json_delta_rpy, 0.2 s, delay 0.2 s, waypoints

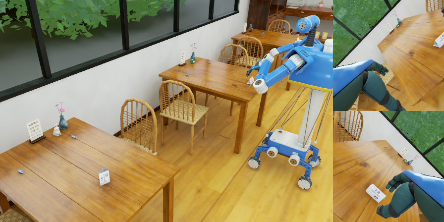R 489 -258 173, 0 0 -100, 100 0 0, 52, tips 15 13 124, 21 80 126, 4 80 125. L 431 93 224, 0 0 -100, -100 0 0, 96, tips 15 12 123, 21 -106 124, 4 -106 125. Base. Camera -339 2542 1235, 51 -70 -49, -81 -59 0

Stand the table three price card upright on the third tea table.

{"right": {"position": {"x": 0.5, "y": 1.0, "z": 0.1}, "rotation": {"roll": 0.1, "pitch": 0.1, "yaw": 0.0}, "thumb": {"thumb_x": 0.1, "thumb_y": 0.1, "thumb_z": 0.0}, "index": {"index_x": -0.1, "index_y": 1.0, "index_z": -0.2}, "middle": {"middle_x": 0.0, "middle_y": 0.2, "middle_z": 0.4}}, "left": {"position": {"x": 0.0, "y": 0.8, "z": 0.0}, "rotation": {"roll": -0.1, "pitch": -0.1, "yaw": 0.0}}, "base": {"forward": 1.1, "left": 71.1, "turn_left": -0.2}}
